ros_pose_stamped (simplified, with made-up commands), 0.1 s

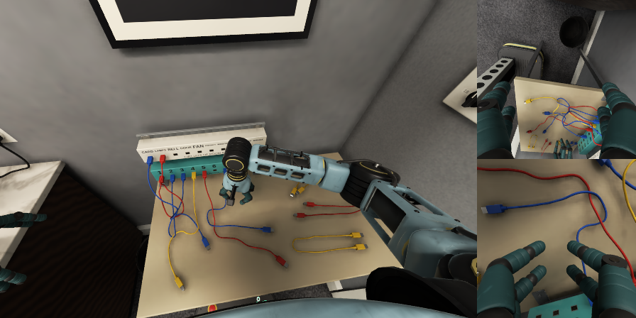R 421 -56 886, 1 1 -100, 37 93 1, 27, tips 19 -22 131, 19 21 131, -19 22 131, -19 -22 131. L 303 440 1021, 5 -26 -96, 99 16 1, 112, tips 18 66 131, 19 -66 131, -19 -66 131, -19 66 131. Base. Camera 128 -11 1448, 63 -11 -77, -17 -99 0
right_pose: {position: {x: 0.4213, y: -0.0565, z: 0.8856}, orientation: {x: 0.186, y: 0.983, z: 0.006, w: 0.004}}
right_gripper: {position: 0.0266}
right_thumb: {thumb_x: 0.0188, thumb_y: -0.0215, thumb_z: 0.1310}
right_index: {index_x: 0.0186, index_y: 0.0213, index_z: 0.1311}
right_middle: {middle_x: -0.0186, middle_y: 0.0216, middle_z: 0.1314}
right_ring: {ring_x: -0.0186, ring_y: -0.0220, ring_z: 0.1307}
left_pose: {position: {x: 0.3032, y: 0.4395, z: 1.0206}, orientation: {x: 0.642, y: 0.755, z: -0.085, w: 0.104}}
left_gripper: {position: 0.1117}
left_thumb: {thumb_x: 0.0184, thumb_y: 0.0660, thumb_z: 0.1310}
left_index: {index_x: 0.0186, index_y: -0.0663, index_z: 0.1309}
left_middle: {middle_x: -0.0186, middle_y: -0.0656, middle_z: 0.1310}
left_ring: {ring_x: -0.0186, ring_y: 0.0659, ring_z: 0.1311}
base: {forward: 0.0000, left: 0.0000, turn_left: 0.000}

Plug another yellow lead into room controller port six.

right_pose: {position: {x: 0.3923, y: -0.1176, z: 0.8812}, orientation: {x: 0.296, y: 0.955, z: 0.001, w: 0.000}}
right_gripper: {position: 0.0271}
right_thumb: {thumb_x: 0.0188, thumb_y: -0.0220, thumb_z: 0.1307}
right_index: {index_x: 0.0186, index_y: 0.0216, index_z: 0.1312}
right_middle: {middle_x: -0.0186, middle_y: 0.0213, middle_z: 0.1313}
right_ring: {ring_x: -0.0186, ring_y: -0.0218, ring_z: 0.1306}
left_pose: {position: {x: 0.3031, y: 0.4399, z: 1.0207}, orientation: {x: 0.642, y: 0.755, z: -0.084, w: 0.104}}
left_thumb: {thumb_x: 0.0184, thumb_y: 0.0658, thumb_z: 0.1309}
left_index: {index_x: 0.0186, index_y: -0.0661, index_z: 0.1307}
left_middle: {middle_x: -0.0186, middle_y: -0.0659, middle_z: 0.1309}
left_ring: {ring_x: -0.0186, ring_y: 0.0660, ring_z: 0.1305}
base: {forward: 0.0001, left: 0.0000, turn_left: 0.000}
